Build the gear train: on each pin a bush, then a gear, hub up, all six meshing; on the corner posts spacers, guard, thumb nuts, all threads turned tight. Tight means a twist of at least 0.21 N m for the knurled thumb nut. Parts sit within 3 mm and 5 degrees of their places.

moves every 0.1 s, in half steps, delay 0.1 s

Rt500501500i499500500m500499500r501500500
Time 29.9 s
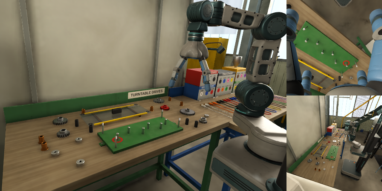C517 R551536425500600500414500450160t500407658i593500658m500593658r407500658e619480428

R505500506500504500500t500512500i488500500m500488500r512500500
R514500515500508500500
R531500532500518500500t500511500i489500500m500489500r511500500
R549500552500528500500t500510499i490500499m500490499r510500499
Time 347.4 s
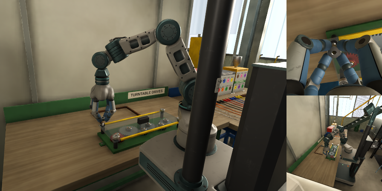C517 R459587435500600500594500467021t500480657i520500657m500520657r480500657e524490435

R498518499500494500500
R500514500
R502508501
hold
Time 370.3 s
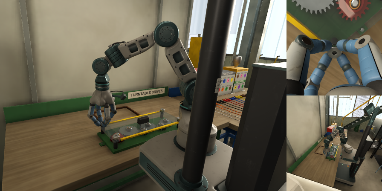C517 R459592435500600500412500452022t500480657i520500657m500521656r480500657e522492435

R499498502500616500500
R499498502500616500500e506508499
R499498502499616502500
R499498502499616502500
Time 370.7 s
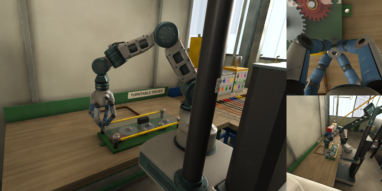C517 R459592435500600500405500532022t500480657i520500657m500521656r480500657e522493435

R499498502500614500500
R499498502500614500500
R499498502500616500500
R499498502500616500500
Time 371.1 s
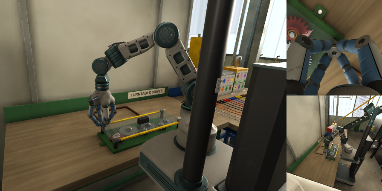C517 R459592435500600500459500591022t500480657i520500657m500521656r480500657e523493435

R499498502500616500500
R500498500500616500500e506504499
R502498501500616500500
R502496501500616500500
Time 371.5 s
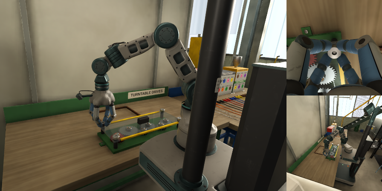C517 R459592435500600500539500592022t500480657i520500657m500521656r480500657e523493435

R502498501500614500500
R502496501500614500500
R502496501500590500500t500507497i489500494m500490495r511500494
R500496500500546500500t500501500i499500500m500501500r499500500
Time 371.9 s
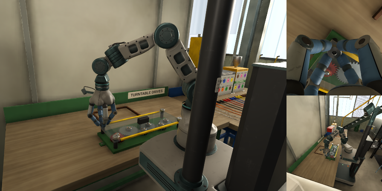C517 R459592435500600500593500536022t500480657i520500657m500521656r480500657e523493435

R500496500500510500500t500498500i502500500m500502500r498500500
Rt500496500i504500500m500504500r496500500
R502496501500472500500t500489500i511500500m500510500r490500500
R502498501500432500500t500489500i511500500m500511500r490500500e506504499
